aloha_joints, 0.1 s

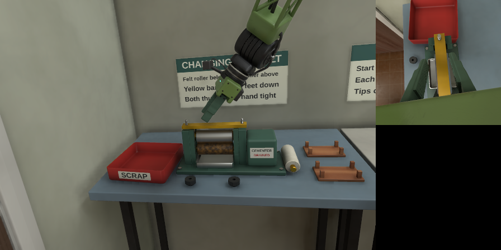R joints -2 42 98 66 36 60, 967 160 161, 32 54 -78, 91 -41 9, 43. Torso joints 594. Base. Camera 246 452 411, 90 -30 -33, -34 -93 -9
[-0.035, 0.742, 1.705, 1.153, 0.622, 1.051, 0.41, 0.594, 0.000, 0.000, 0.000]

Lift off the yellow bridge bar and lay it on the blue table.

[-0.019, 0.775, 1.716, 1.268, 0.637, 1.051, 0.41, 0.594, 0.000, 0.000, 0.000]
